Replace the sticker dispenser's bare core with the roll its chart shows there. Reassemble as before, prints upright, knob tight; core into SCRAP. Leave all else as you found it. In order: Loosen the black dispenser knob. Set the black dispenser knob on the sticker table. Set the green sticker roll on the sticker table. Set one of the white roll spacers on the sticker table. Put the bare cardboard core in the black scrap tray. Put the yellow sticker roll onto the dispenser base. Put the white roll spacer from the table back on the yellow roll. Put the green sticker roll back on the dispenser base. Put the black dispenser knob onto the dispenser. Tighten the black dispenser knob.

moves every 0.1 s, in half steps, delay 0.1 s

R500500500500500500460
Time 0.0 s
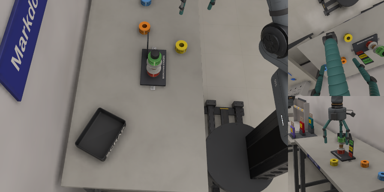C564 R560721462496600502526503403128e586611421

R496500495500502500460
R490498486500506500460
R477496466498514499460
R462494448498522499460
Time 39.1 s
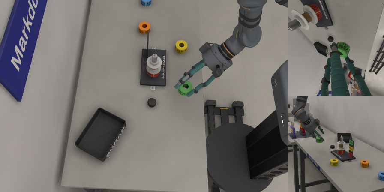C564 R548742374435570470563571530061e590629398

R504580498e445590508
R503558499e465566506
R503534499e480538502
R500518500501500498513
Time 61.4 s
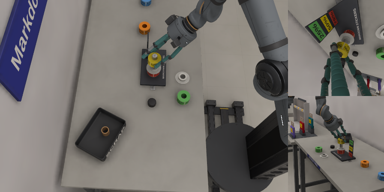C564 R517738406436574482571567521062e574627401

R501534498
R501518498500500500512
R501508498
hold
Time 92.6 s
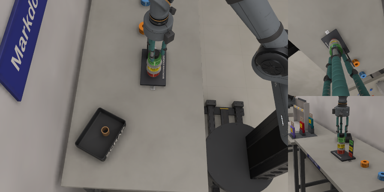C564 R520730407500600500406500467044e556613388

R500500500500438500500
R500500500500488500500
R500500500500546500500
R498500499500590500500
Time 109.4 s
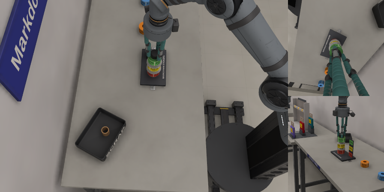C564 R520731407500600500457500410038e557623376

hold
R500496500500502500536
R500486500
R500470500
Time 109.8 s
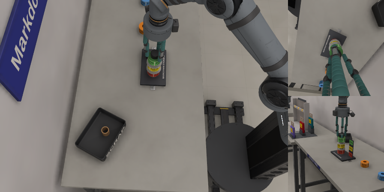C564 R520729407500600500456500410055e557623375

R503444499
R510422495
R530422486
R549436479
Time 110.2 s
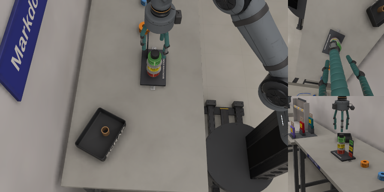C564 R522717406499600500456500410080e561617373

R546456480
R533476485
hold
R503500499
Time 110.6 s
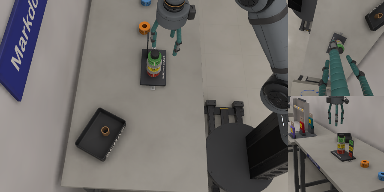C564 R530709402499600500456500410080e569608367

hold
hold
hold
hold
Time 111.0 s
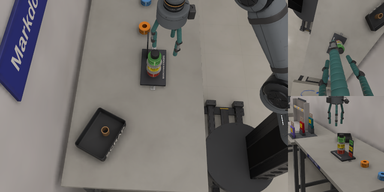C564 R530709402500600500456500410080e569608367

hold
hold
hold
hold
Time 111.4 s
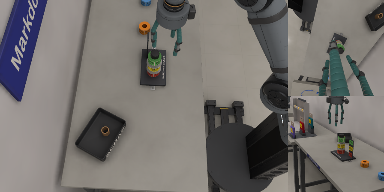C564 R530709402500600500456500410080e569608367

hold
hold
hold
hold
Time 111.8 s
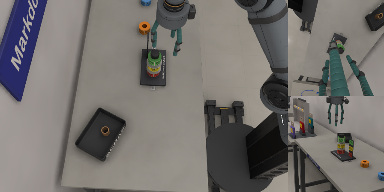C564 R530709402500600500456500410080e569608367

done
